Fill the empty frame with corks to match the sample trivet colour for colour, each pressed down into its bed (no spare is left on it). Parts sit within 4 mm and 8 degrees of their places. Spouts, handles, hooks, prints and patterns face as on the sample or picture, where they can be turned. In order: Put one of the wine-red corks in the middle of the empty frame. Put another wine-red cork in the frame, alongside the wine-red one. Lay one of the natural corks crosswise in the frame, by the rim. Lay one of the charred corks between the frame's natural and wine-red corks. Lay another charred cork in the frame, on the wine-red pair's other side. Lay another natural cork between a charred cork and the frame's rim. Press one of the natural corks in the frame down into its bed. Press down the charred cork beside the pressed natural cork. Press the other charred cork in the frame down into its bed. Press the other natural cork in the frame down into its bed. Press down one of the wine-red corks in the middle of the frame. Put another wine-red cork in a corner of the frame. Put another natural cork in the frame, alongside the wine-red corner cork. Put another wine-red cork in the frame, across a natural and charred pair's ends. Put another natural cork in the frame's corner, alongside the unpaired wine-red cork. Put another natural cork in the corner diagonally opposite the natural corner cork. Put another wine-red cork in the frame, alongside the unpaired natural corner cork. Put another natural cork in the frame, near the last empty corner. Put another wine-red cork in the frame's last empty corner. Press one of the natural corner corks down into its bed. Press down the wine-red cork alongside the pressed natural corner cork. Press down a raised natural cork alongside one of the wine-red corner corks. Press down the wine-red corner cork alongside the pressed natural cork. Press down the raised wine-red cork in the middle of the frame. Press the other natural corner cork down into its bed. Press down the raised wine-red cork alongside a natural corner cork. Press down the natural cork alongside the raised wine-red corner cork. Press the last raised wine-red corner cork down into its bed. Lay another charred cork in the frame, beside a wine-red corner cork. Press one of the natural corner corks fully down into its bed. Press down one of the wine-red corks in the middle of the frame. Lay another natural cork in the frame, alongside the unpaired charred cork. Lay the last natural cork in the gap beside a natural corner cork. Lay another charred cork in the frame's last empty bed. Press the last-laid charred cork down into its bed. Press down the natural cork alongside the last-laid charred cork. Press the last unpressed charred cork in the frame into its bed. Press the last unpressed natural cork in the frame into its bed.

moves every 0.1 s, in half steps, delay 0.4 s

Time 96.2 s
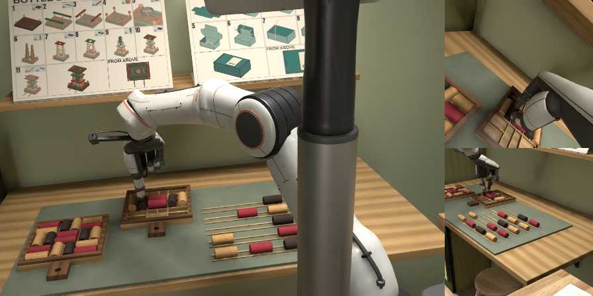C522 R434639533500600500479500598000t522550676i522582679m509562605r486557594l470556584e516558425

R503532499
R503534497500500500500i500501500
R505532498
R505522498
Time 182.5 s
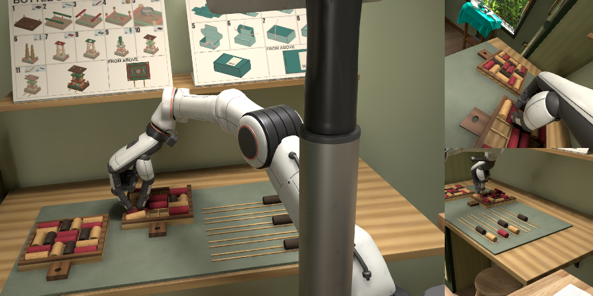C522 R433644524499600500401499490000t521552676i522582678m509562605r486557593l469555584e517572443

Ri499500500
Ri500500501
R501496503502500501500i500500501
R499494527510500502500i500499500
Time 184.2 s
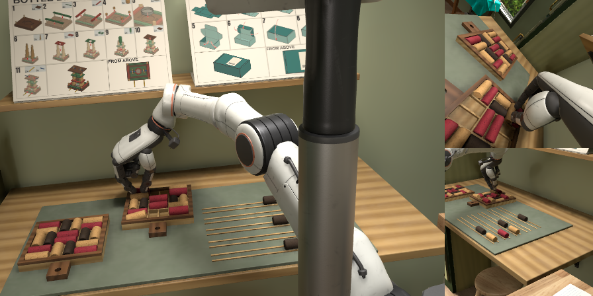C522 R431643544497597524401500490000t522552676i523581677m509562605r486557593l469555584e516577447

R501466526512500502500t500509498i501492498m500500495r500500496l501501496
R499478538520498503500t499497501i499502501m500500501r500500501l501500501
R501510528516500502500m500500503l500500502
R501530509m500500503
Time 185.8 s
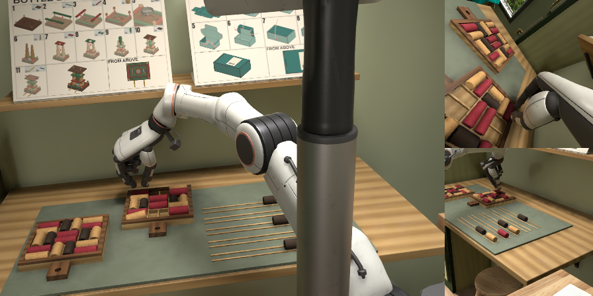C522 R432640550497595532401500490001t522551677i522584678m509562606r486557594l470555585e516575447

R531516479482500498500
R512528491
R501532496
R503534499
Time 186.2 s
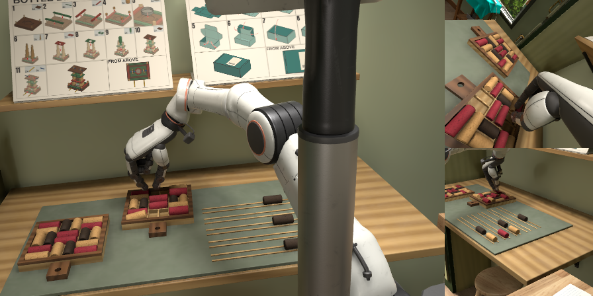C522 R443640541498598519401500490000t521551676i522582679m509562606r486557594l470555585e522570444

R503526499i500501500
R504522501
R504496501
R505472504i500502500
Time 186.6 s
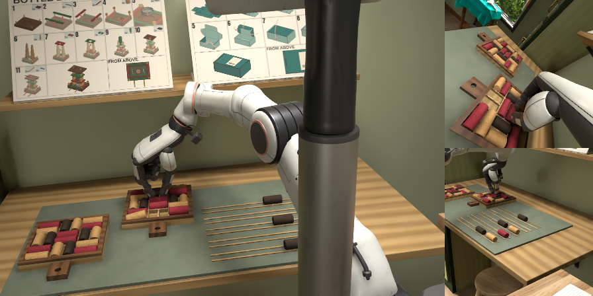C522 R446644539498599513401500490000t521551676i523581678m509562606r486557594l470555585e522571445

R517466517506500500500i500501500
R533478531512500502500
R541494538512500502500
R541498540514500503500
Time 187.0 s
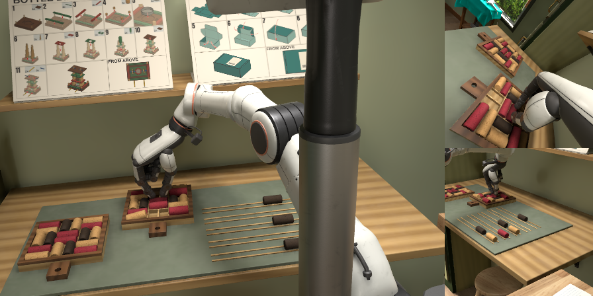C522 R446643539499599513401500490000t521551676i523582678m509562606r486557594l470555585e522571446

R541500540518500502500
R540504536523500502500
R526518522516500502500
R509528505
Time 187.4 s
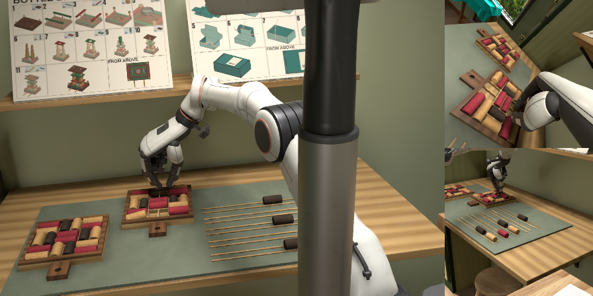C522 R451639545498598519401500490000t521551676i523582678m509562606r486557594l470555585e525571446

R501532498
R501532498
R503528499t501500501
Rt502502500i500499500m500500499
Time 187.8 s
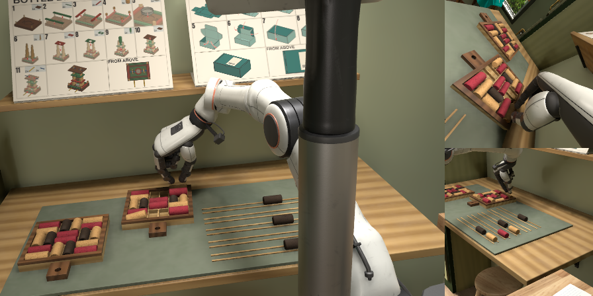C522 R459642554496595532401499489000t521551676i523582678m509562606r486557594l470555585e528568445

Rt502507498i501495498m500500496r500500497l501501497
Rt502509497i501491497m500499495r500500496l501501496
Rt502506498i501494498m500500495r500500496
Rt503505499i501495499m500500495r500500496l501501496
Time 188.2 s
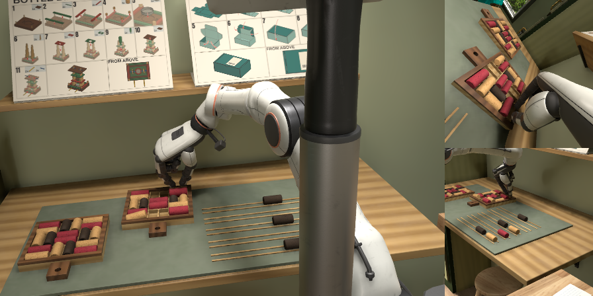C522 R459644554496594533401499490000t520551676i523581678m509562606r486557594l470555585e528568445

R506520500t503508498i501493498m500500496r500500496
R506494500i501492498m500500496r500501496l501501497
R506470500t503506498i501494498m500500496r500501496l500501497
R502466501t501502500i500498500m500500496r500501496l500501497
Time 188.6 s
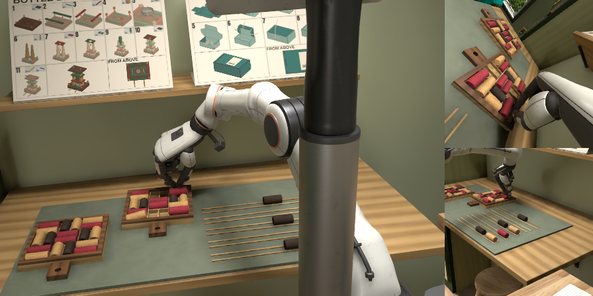C522 R458644554495594533401499489000t520557674i523576676m509562600r486557590l470556581e528568445

R501480496t501493502i499508502m500499509r500499507l501498507
Rl501498508
hold
Rm500501503r500500503l500500503
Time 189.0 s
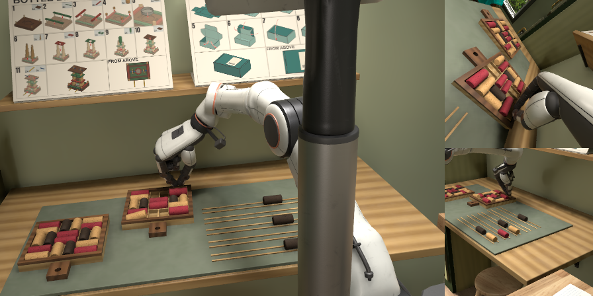C522 R459642554496595532401500489000t521558674i524575676m509563596r486558586l470558577e529568445

hold
R501498498
hold
R501498498
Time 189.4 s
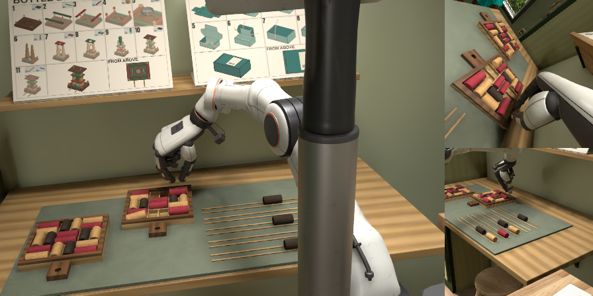C522 R459640554496595532401500489000t521552676i523582678m509561604r486557592l470556583e529568444

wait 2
R505496474488500498500
R506498455480500497500
R503510467485500499500
R502528488
R503536497
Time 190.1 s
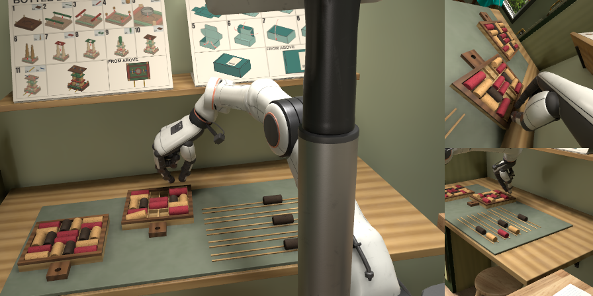C522 R459640553497595531401500490000t522551676i523583678m509562605r486557594l470556585e528568444

R504538499
R504532501
R502522505t499499501i499501501
R503494503499500497500t499500500i499500500l500500499
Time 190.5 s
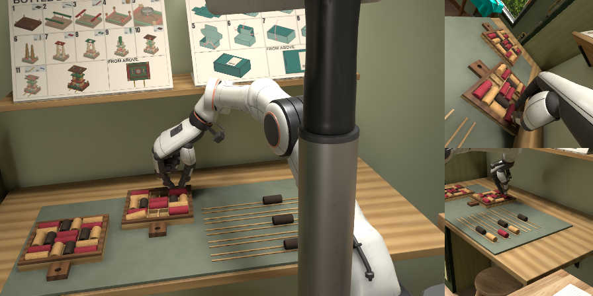C522 R459642547497597523401500490000t522551676i523582678m509562605r486557594l470556585e528567444

R504470499t499504499i500496499m500500497r499501497l500500497
R506464472492500499500t500507498i501493498m500499495r500500496l501500496
R508472441485500499500t500497501i500502501m500500501r500500501l500500501
R509488429481500500500m500500503
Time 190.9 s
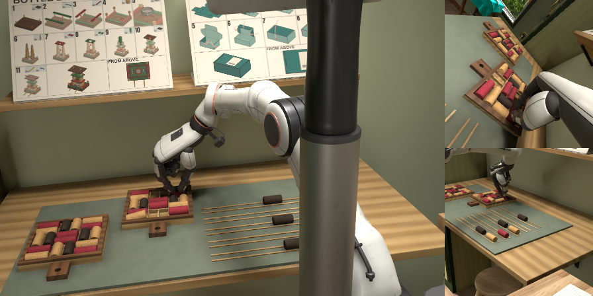C522 R459644546497597523401500490000t522554676i523580678m509562605r486557594l470556585e528568444

R508496431479500499500
R508500443478500496500
R505504457480500497500t500499500
R504518478486500497500
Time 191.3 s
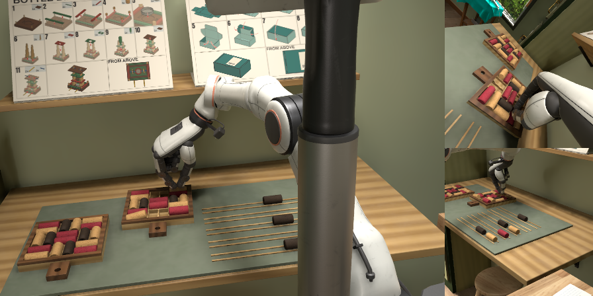C522 R460639539498599515401500490000t522555676i523579677m509562604r486557592l470556583e530563440

R503532492
R501534498
R501532498
R503526499i499502500
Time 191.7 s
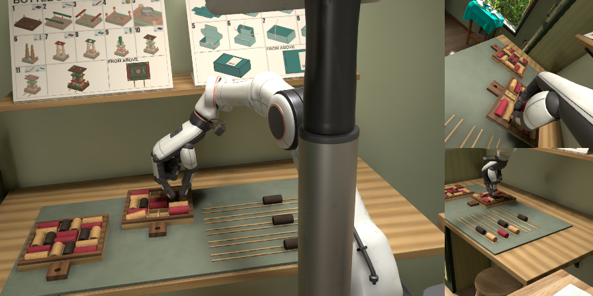C522 R461639528500600503401500490000t521551677i523582678m509562606r486557594l470556585e530562438

R503520499
R503496499
R504470495i499502501
R506464472
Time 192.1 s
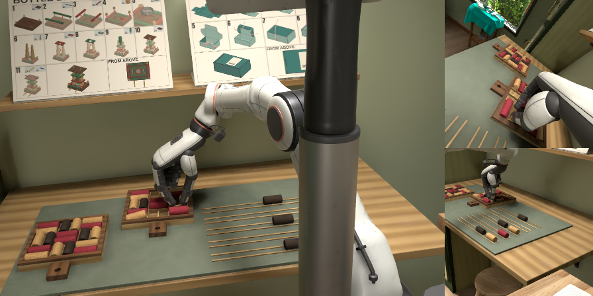C522 R461644527500600500400500490000t522551676i523581678m509562606r486557594l470556585e529563440

R507476451501500503500i500500501
R505510462i500499500
R502530488
R502540501
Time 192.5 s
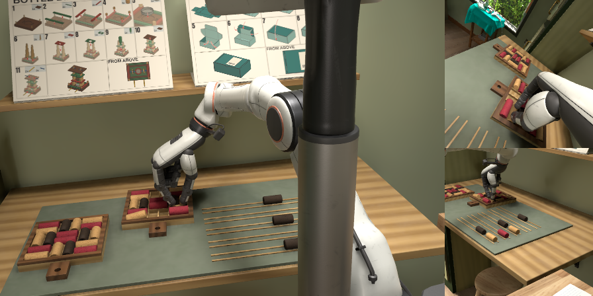C522 R461642526501600500401501490000t521551677i522582678m509562606r486557594l470556585e529563439

R502536501
R504532499i500502500
R504520499
R504496501
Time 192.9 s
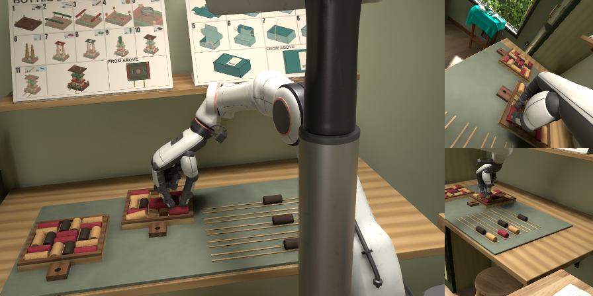C522 R462642520499600500400499490000t521551677i523581678m509562606r486557594l470556585e531558434

R504472501t499498501i500502500
R503466499
Ri499500500
Rt500501500
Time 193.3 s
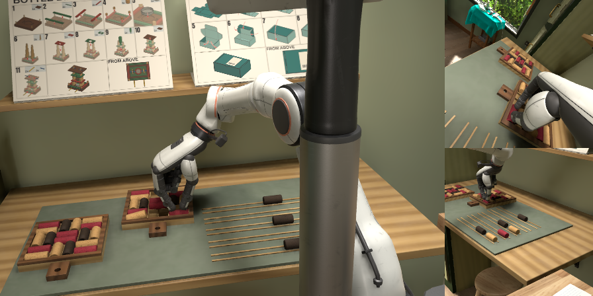C522 R462644520500600500400500490000t522552676i523582678m509562606r486557594l470556585e531558434

Ri500499500
R504498499t500498499i500502500
R522492504t500492500i499508500
R542488509500498500500t500486500i499514500
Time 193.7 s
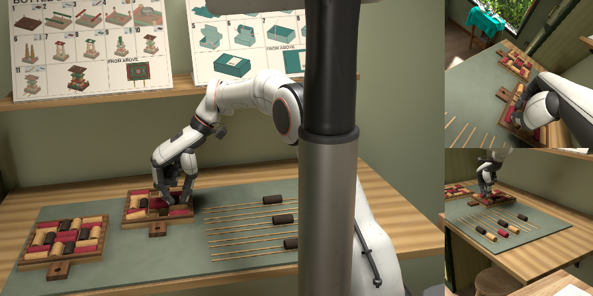C522 R462640520500600500401500490001t521550677i523583678m509562606r486557594l470556585e531558433

R565488515t500483500i499517500
R582492519500498500500t500482500i499518500
R596496524t500486500i499514500
R604498525498498499500i500508500
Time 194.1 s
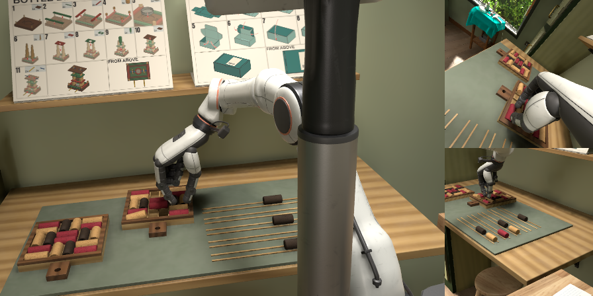C522 R466639521500600500401500489011t521543677i522589678m509562606r486557594l470556585e533558433

R609500527
R609500527499498497500
R611500527
R608502526499498497500
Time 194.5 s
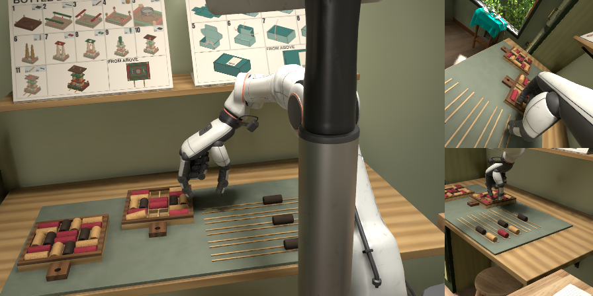C522 R486638526499600500401499488039t521525677i521608678m509562606r486557594l470556585e540557435

R599508525
R588512521499498497500
R570512517
R549510511
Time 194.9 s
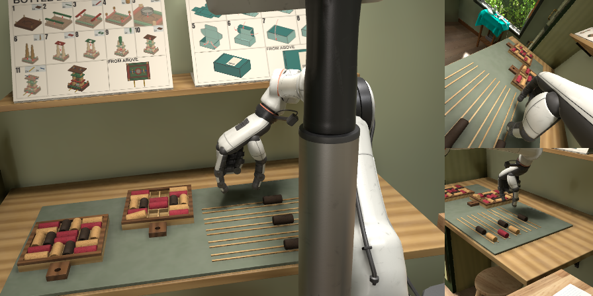C522 R507638531499600500401499487040t521524677i522609678m509562606r486557594l470556585e545559438

R526506505
hold
hold
hold
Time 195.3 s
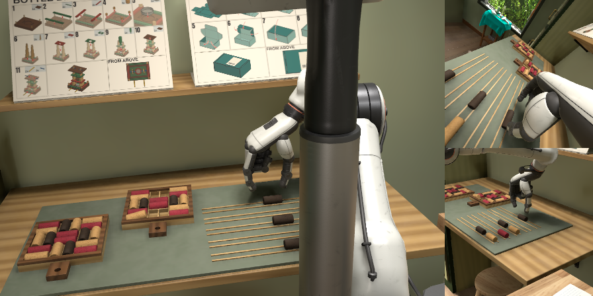C522 R525640536500600500401500486040t521524677i522609678m509562606r486557594l470556585e553563443

hold
hold
hold
hold
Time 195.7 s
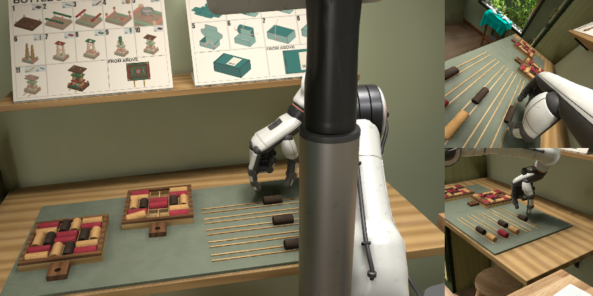C522 R526641536500600500401500486040t521524677i522609678m509562606r486557594l470556585e553564444

R498500499
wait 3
R501520498t500507500i500495500
R501542498
R501540498t500506500i500495500
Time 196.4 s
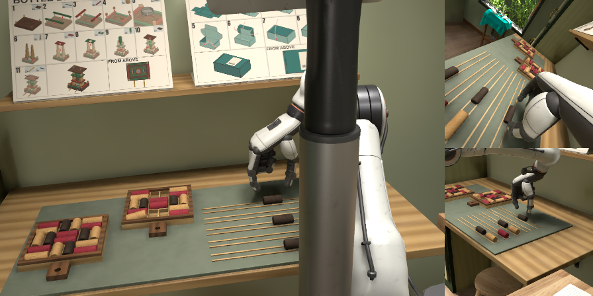C522 R526641536500600500401500486040t521524677i522609678m509562606r486557594l470556585e553564444

R501522498t500504500i500495500
R501508498502500501500t500500499i500499500
Rt501511498i501490498m500500498r500500498l501500499
Rt502523495i502478495m500499495r500500496l501500496
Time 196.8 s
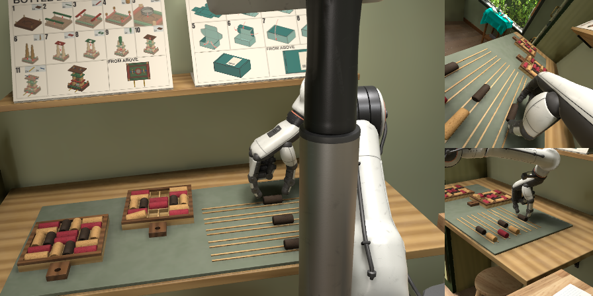C522 R526648536500600499401500486031t521530677i522604678m509562606r486557594l470556585e553565445

R501496498t503534491i504468491r500500496
R501478498t503531491m500500495r500500496l501501496
R499458497500502500500t502529492i503471492m500500495r500500496l501501496
R489450500500514500500t502526494i503474494r500500496
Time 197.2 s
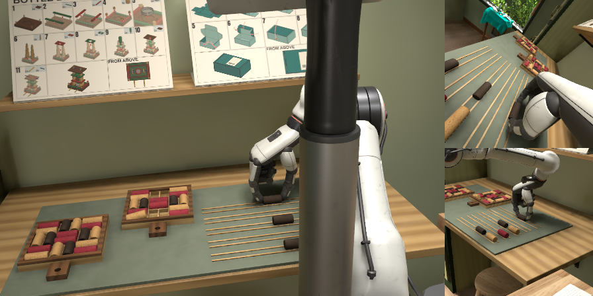C522 R526649537500600500401500486027t521533676i522601678m509562603r486557592l470556583e553565445

R476454502498526499500t502523494i503477494m500500496r500501496l500501497
R456458503499534497500t501520495i503480495m500500496r499501496l500501497
R440466506501538498500t501517496i502483496m500500496r499501496l500501497
R431480509501538498500t501515497i502485497m500500496r499501496l500501497
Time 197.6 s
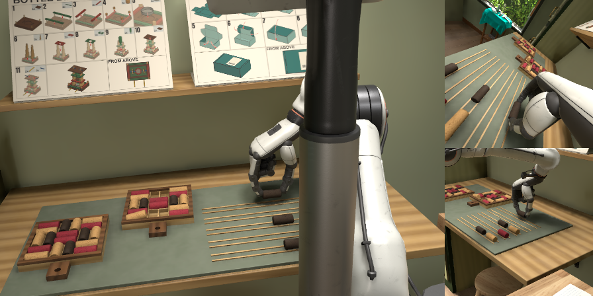C522 R525643537500600500401500488025t522534676i521601677m509562598r486557587l470557579e553564444

R428490510501538498500i502486497m500501497l500501497
R426496510501538498500t501514497m500501497r500502498l500501498
R427496508502538501500m500502498r500502499
R426498510502538501500r500502499
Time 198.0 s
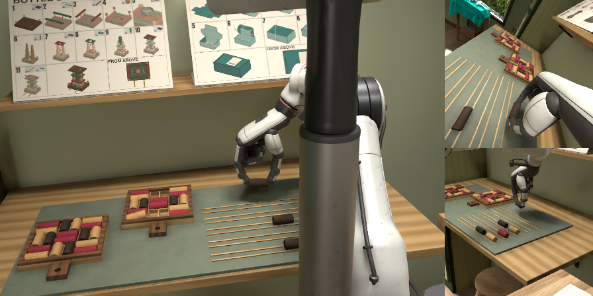C522 R515636538502600498401502514026t521534676i521601678m509561593r486557583l470558575e550559438

R426498510503538499500t501516497i502484497r499502499
R424498509501538498500
R425498507501538498500t501517497i502483497
R426498510503538499500
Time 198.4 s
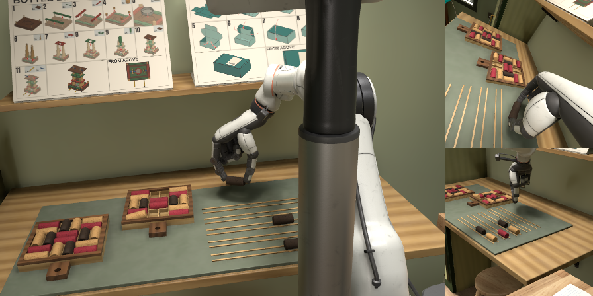C522 R499635541502600496409504542027t521534676i522601678m509563589r486559580l469559573e544556433

R428498510503536499500t501516497i501484497
R428498510501536498500t501514497i501486497
R426500510501538498500t501512498i501488498
R426500510501538498500t500510498i501489498
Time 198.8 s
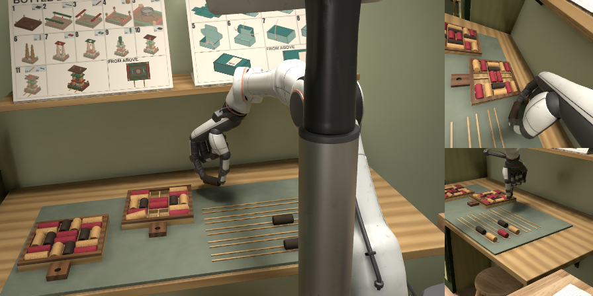C522 R483635543503600493425506566027t521534677i522601678m509564589r485561580l469560572e538555430

R426498510503538497500t500509498i501490498
R428500510501538496500i501491498
R429502508501538498500t501508499i501492499
R435504510501534498500t501511498i501490498
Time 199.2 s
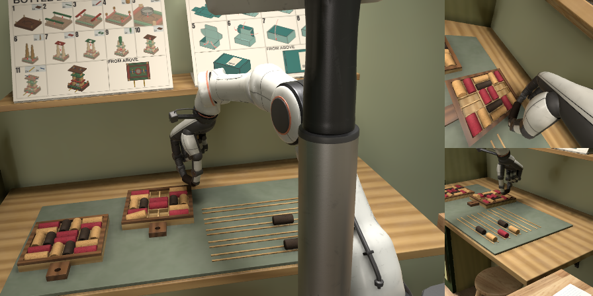C522 R465635546502600491450508586028t521534677i522601678m509564589r485561580l469560572e528558432

R442504507501530498500t501514497i501487497
R456504505501524498500
R469502504501516498500
R484498503500508500500t501515497i502485497
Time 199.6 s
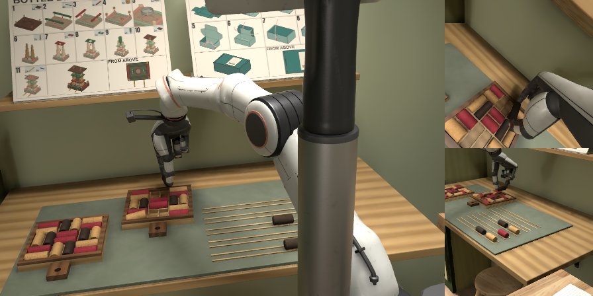C522 R449635548501600491476509597028t521533677i522601678m509564589r485561580l469560572e517565436

Rt501517497i502483497
hold
hold
Rt501515497i503485497
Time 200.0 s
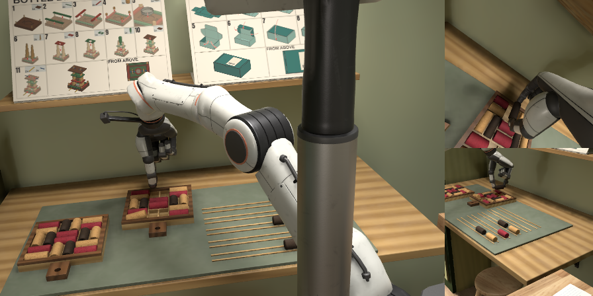C522 R441636549501600490490510599027t521534676i521601678m509564589r485561580l469560572e510572439

Rt500512498i502487498
Rt500510498i501490498
Rt500509498
Rt501509498i501491498
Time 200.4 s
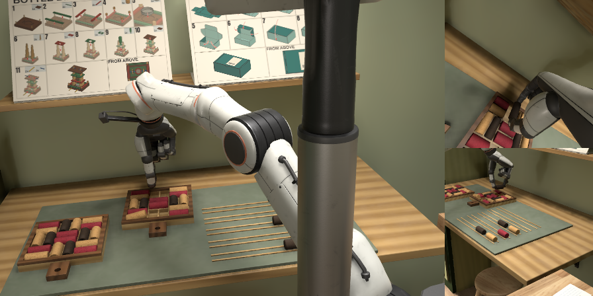C522 R441636549501600490490510599027t521534677i521601678m509564589r485561580l469560572e510572439

R505498498i501492499
Rt501511498i502490498
Rt501514497i502486497
Rt501514497i502485497
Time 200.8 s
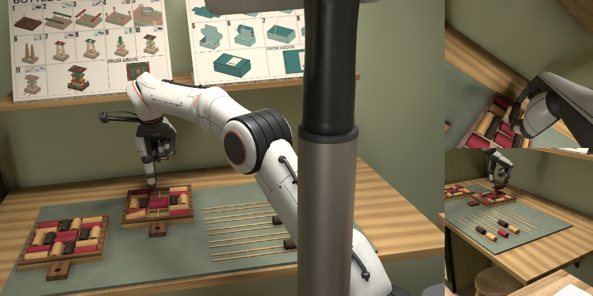C522 R441636549501600490489510599028t521533677i521601678m509564589r485561580l469560572e510572439

Rt501516497i501485497
R503512499t502517497i502483497
R504536499
R504544499t501516497i502484497
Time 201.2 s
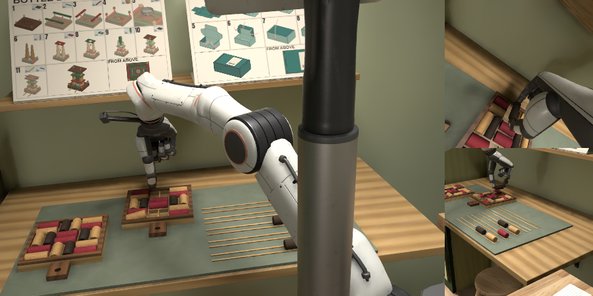C522 R442636549501600490489510599027t521533676i522601678m509564589r485561580l469560572e511572439

R504528499t501514497i501486497
R502510501t501512498i501488498
R502502507t501510498i501490498
R502500507t500509498i501491498
Rt501508499i501492499
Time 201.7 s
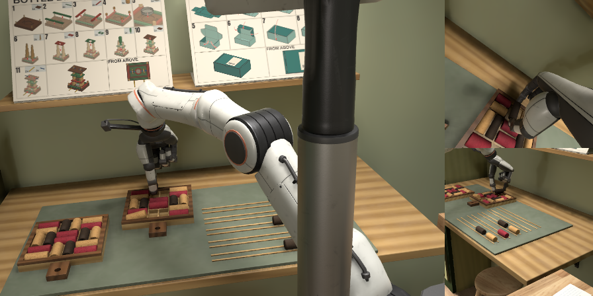C522 R442644549501599490489510599027t521534677i522601678m509564589r485561580l469560572e511572439

Rt501510498
Rt501515497i501490498
Rt501514497
Rt500507499i500495499
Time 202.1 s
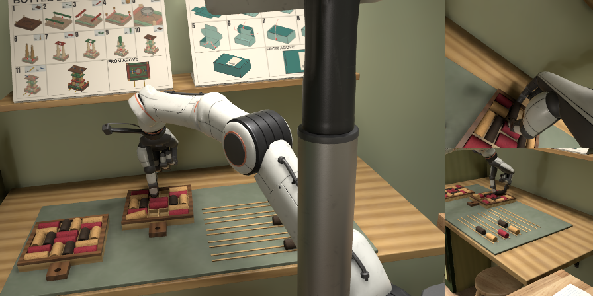C522 R442644551501600490489510599028t521532677i521600678m509564589r485561580l469560572e510573440

R502502501t500499500i500500501
Rt500499500i500501500
Rt500499500i500502500
Rt500499500i500504500
Rt500498500i500505500
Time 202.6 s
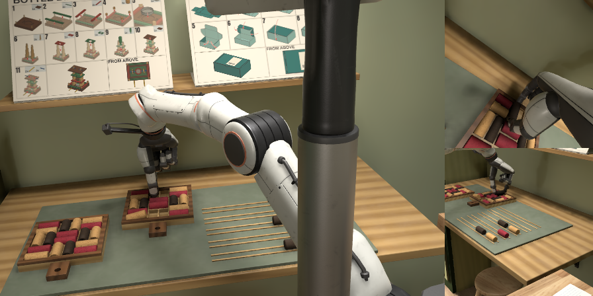C522 R442644551501600490489510599028t521532677i521600678m509564589r485561580l469560572e510573440

R504488495503502499500t500497500i500507501
R504464489508500501500t500497500i500503500
R503456486510500502500m500499504r500499502l500499502
Rt501500500m500498509r501496505l500500504
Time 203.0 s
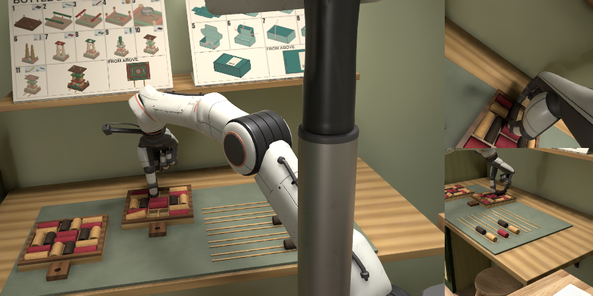C522 R442644551501600491489509599032t521529677i521600677m509564589r485561580l469560572e510573440

R501496498m500497511r501498508l500498505
Rm500499510r501499505l501497508
Rt500501500m500500507r500500503
Rr499500503l500500504
